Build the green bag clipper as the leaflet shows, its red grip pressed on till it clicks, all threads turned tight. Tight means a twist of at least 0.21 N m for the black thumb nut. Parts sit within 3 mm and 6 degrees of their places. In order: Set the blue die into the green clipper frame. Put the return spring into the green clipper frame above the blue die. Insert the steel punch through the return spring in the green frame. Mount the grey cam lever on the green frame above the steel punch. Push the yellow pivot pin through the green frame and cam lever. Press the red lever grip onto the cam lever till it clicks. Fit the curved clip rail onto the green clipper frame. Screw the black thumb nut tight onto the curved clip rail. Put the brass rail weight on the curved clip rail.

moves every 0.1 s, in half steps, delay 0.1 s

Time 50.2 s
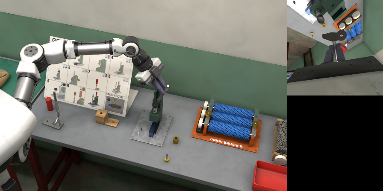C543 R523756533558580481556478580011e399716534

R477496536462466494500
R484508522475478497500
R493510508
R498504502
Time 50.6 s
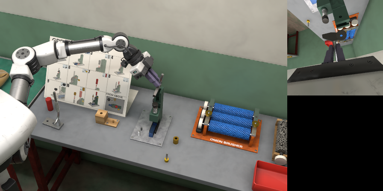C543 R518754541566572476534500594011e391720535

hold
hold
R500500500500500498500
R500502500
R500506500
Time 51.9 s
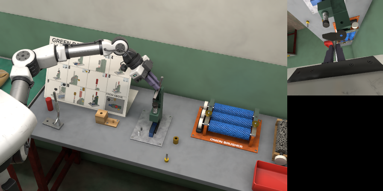C543 R518759541566571476533501595011e391723536

R506500499
hold
R503500497
R502500498499502496500
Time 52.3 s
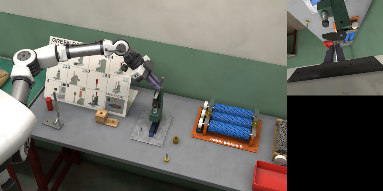C543 R519759541566571476532502595011e392723536

R500502498499502494500
R498502500498500490500
R496502501497500488500
R494502501495500487500
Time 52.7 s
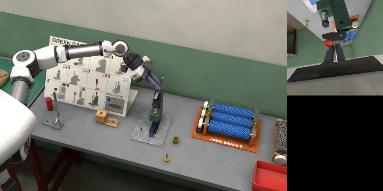C543 R519759541568569476533501595011e390725536

R494504501495500485500e480530502
R494504501495500485500
R493506504495500487500
R495508503496500489500
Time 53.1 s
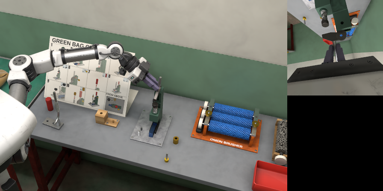C543 R517760541575561474533501594011e385731536

R495504503497500488500
R494506501498500492500
R496508501
R498512500
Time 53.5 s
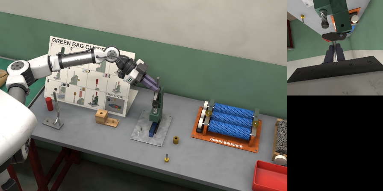C543 R517761541579555472533501594011e382737536

R498510500
R498510500
R498510502
R501510506
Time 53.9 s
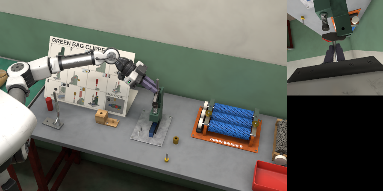C543 R516764541579555472533501594011e382739536

R502510508
R502508508e506504501
R502508508e506502501
R501506506e500498500
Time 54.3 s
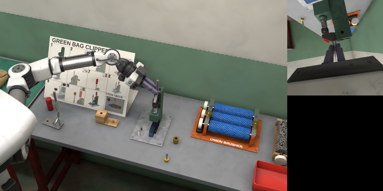C543 R517766543579555472533501594011e383740536

R501508504
hold
hold
hold
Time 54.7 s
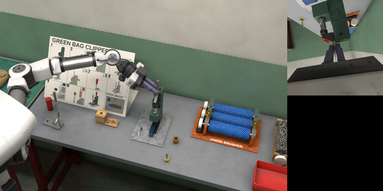C543 R517767544579555472533501594011e383741536

R500502500500500500513
hold
hold
hold
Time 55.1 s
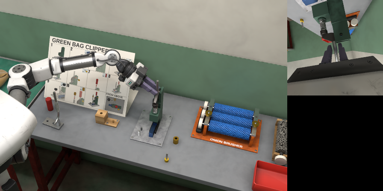C543 R517767544579555472533501594024e383741536

hold
R500500500
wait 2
R494488501500500500512
R489474504
R481452506
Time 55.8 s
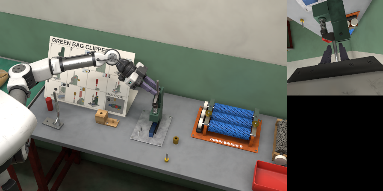C543 R516766544579555472533501594024e383740536

R477436507504502501500
R479418498513506503500e491442498
R485412487524510507500e501416496
R495432466539518512500e509406492
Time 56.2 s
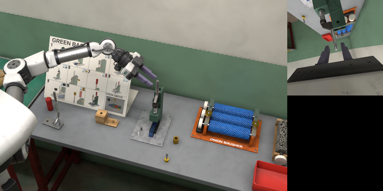C543 R512752544577557473535496593036e380734536

R500464451553524517500
R506496441561528520500
R508516441564528521500
R508532441562528521500
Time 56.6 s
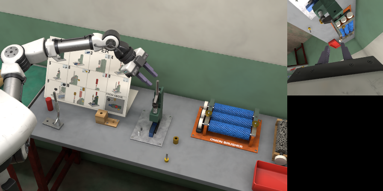C543 R512746535567573486552468579036e383716534

R508542443562528521500e539456490
R509548445561528520500e547488498
R511552446563528519500e554510505
R512556450563526519500e562516505
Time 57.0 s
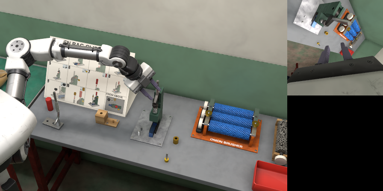C543 R514755523555583508571449549036e390707532

R514558450563526519500e571506499
R514562452561526520500e579506495
R514564452564528521500e588508491
R516566452564528521500e597506483
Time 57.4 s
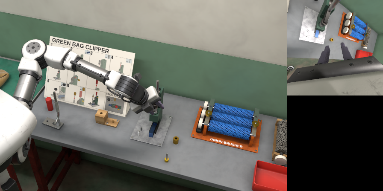C543 R516767513548580534583446510036e404709532

R516564450563528519500e602518480
R518566449561526520500e610520470
R517568447561526520500e614516461
R519572447564528521500
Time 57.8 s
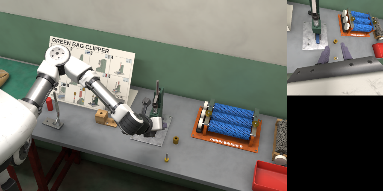C543 R519780504547566558588461472036e424712528

R519572447561528520500
R518574451557524518500
R517572457548522516500
R512558471533514511500
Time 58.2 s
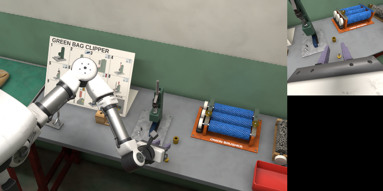C543 R523795494553545572583490446036e448717516

R507540484518508506500
R503520495507502503500
hold
R500500500500500500500
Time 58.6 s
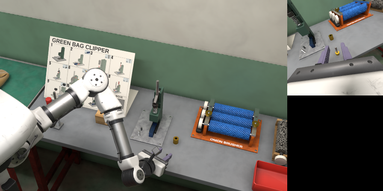C543 R524802491555538574580500441036e457723509

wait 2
R501510504
R504524507
R504538509e507520496
R504544509
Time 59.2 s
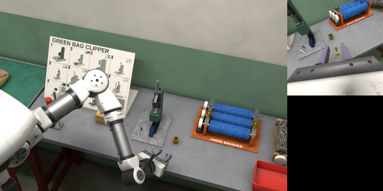C543 R524804491555538574580500441036e457725509

R506544509
R506542509
R504536507
R503528505
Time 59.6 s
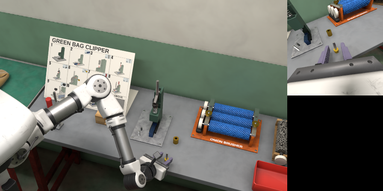C543 R525812493555538574580500441036e459730508

R503516503
hold
hold
hold
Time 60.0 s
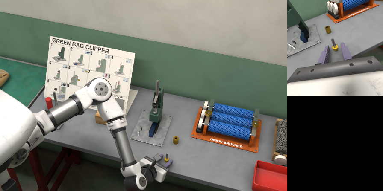C543 R526816494555538574580500441036e459733508

R500500500500500500464
hold
hold
hold
hold
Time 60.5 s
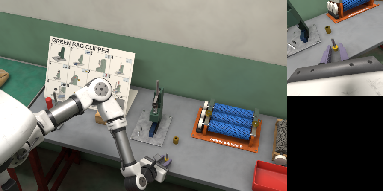C543 R526816494555538574580500441018e459733508

hold
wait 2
R500486500
R500468502500498498500
R501444512492494490500e478462519
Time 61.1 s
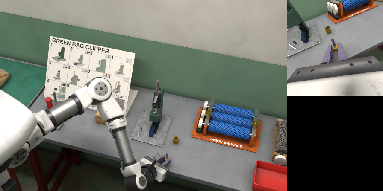C543 R526815494555538574580500440016e459733508

R504430528481488478500e460456533
R508424545468482464500e441462548
R508428558459476454500e430478554
R510434563456474448500
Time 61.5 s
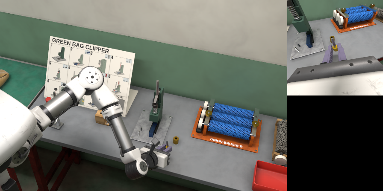C543 R527801500555541573584477450016e452725514

R510438567456474446500
R510444567456474446500
R510446567454472447500e423518543
R511448569456472446500e430522536
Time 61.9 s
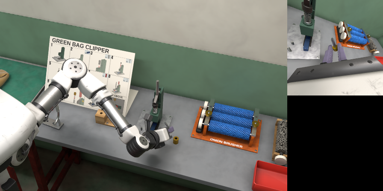C543 R529789513556544570574436480016e436725525

R511450571456472446500
R512452573456474446500
R512456575454474447500
R513462579456474448500e448546517
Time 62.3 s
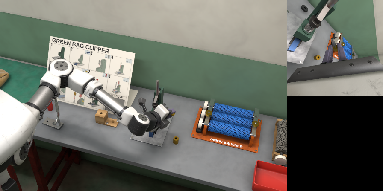C543 R532779527559545567546413517016e423732532

R513470579461476451500
R510482565472484465500
R508494545486490481500
R505500522494496493500
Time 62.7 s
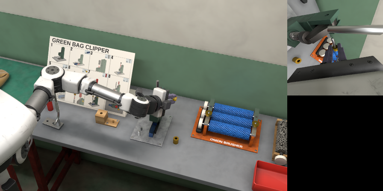C543 R534774541562544565517412544016e414741534

R501502506
hold
hold
hold
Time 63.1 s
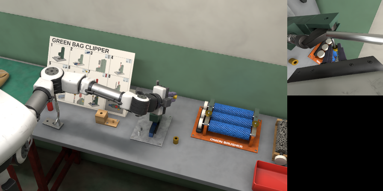C543 R535774543562544565515412545016e413742535

hold
R498502502
R495502505500502500500
R493504508
R492504510
R491504508
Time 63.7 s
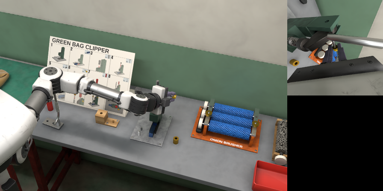C543 R534775544563544564515412545016e411743535

R489502506
R489502504
R489500504
R489500504
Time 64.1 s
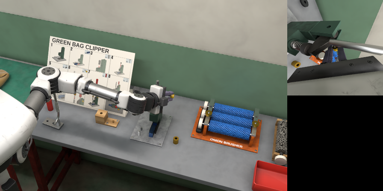C543 R532775545563544564515412545016e409743535

R489500504
R489500504
R489500504
R491500504e488490503
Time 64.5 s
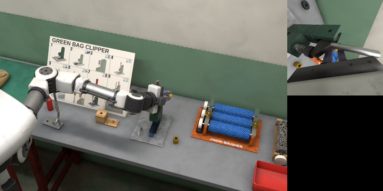C543 R530775546563544564515412545016e407743536

R495500503e492492502
hold
R500500500
hold
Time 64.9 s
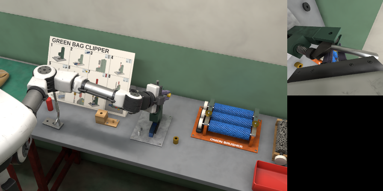C543 R528775547563544564515412545016e405742536

hold
R500500500500502500510
hold
hold
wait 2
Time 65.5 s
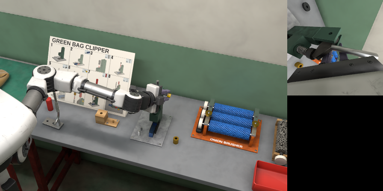C543 R528775547563544564515412545026e405742536

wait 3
R509500496
R519502494500498500500
R527504492505490503500
R525504495508480509500
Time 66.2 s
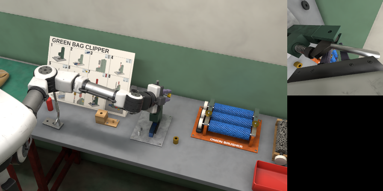C543 R530775546563544564515412545026e407742536

R521506493514466515500
R514510497516454519500
R509512494516454517500
R503514493513464514500e586500463
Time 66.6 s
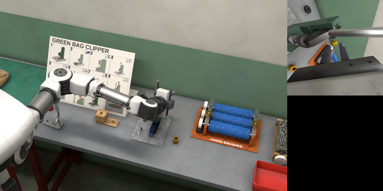C543 R534776545544542579514410540026e424742531

R496516493508478509500e548500477
R495516495
R495514497
hold
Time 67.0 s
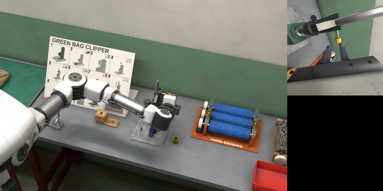C543 R535779544527539588513408537026e436742526

hold
hold
hold
R497500503
R495500503
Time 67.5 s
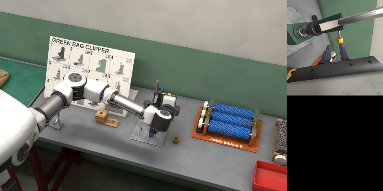C543 R534780544527539588513408537026e435743526

R493500504
R492500502
R488500503
R487500505
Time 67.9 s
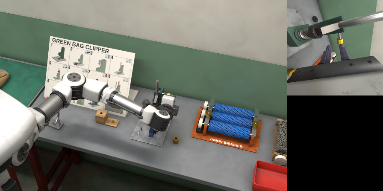C543 R533780544527539588513408537026e434743527

R487500505
R487500507
R489500504
R489500504
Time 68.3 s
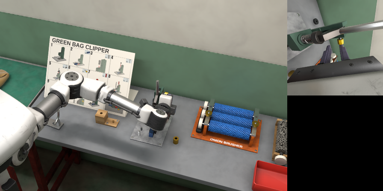C543 R530780545527539588513408537026e432743528

R488500503
R491500504
R493500504
R494500501
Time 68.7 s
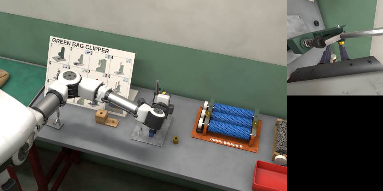C543 R528780546527539588513408537026e430743529

R494500501
R494500501
hold
hold
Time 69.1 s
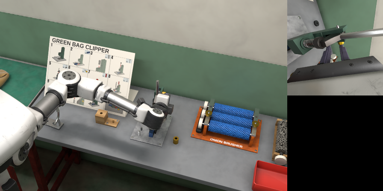C543 R528780546528539588513408537027e429743529

R505500497500498500521
R515496486
R515486464
R505468448e521478491
R493434457499500504500
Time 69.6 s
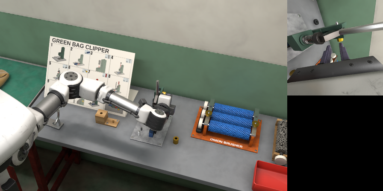C543 R530779543527539588513408537026e432743528

R482402475500500508500
R461388492498502519500
R441388500496506529500e456418514
R415402506492508541500e435390512
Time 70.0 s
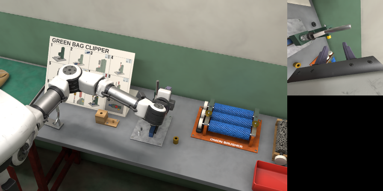C543 R526762537525541587519409537048e431733528

R394424513491510551500e418392509
R379454518486514558500e400420511
R370478524482518561500
R365498527478522560500
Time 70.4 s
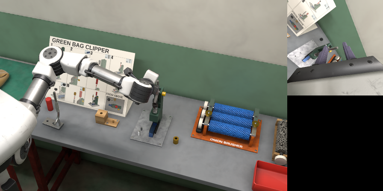C543 R507747539516553583550423539048e416714531

R363512529477524556500
R365526529474526551500e371494501
R367534531473526547500
R369540530474528542500
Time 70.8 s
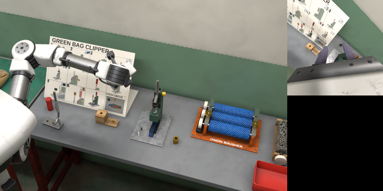C543 R480748545506569572581454537048e391710533

R372544532473530536500
R376550531472532533500e371528472
R378552532473532528500e376532463
R380554534476532523500e378536455
